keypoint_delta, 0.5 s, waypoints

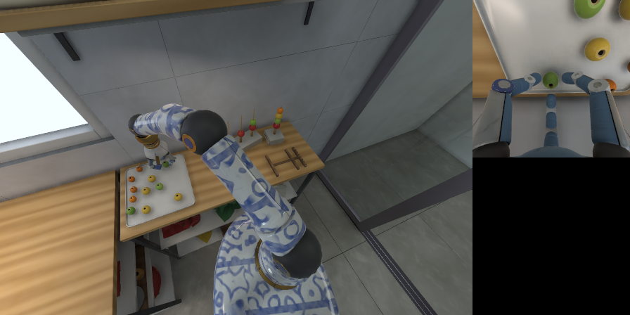R -329 654 445, -6 99 9, -99 -7 15, 40, tips 0 -27 147, 24 14 146, -24 14 146. Base. Camera 698, 0 81 58, 100 0 0

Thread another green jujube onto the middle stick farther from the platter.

R500510500483499502516502497t500510500i493496500m507496500 B500500500
